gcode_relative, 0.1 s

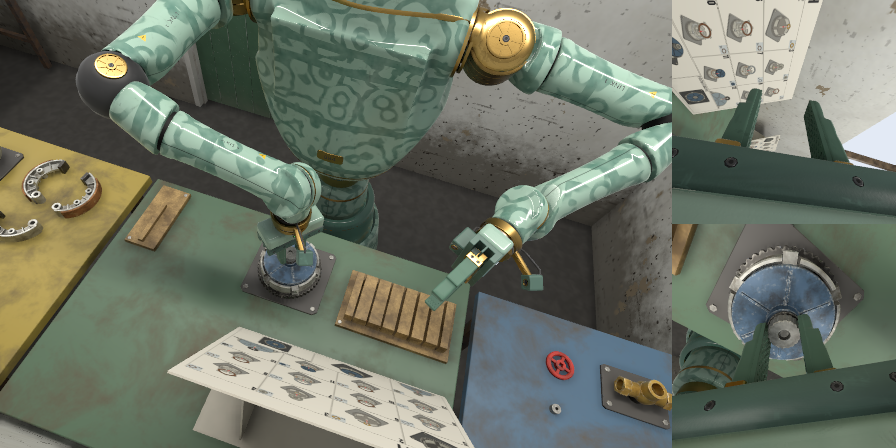R 380 -6 92, 0 0 -100, 75 -66 0, 29. L 457 256 259, 84 -51 -17, 15 -8 99, 44. Base. Camera 742 126 807, -54 -8 -84, -29 95 10

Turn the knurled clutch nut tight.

T1 G91 G1 X0.3 Y-0.1 Z1.0 A-0.1 B0.4 C-13.1 S0.0
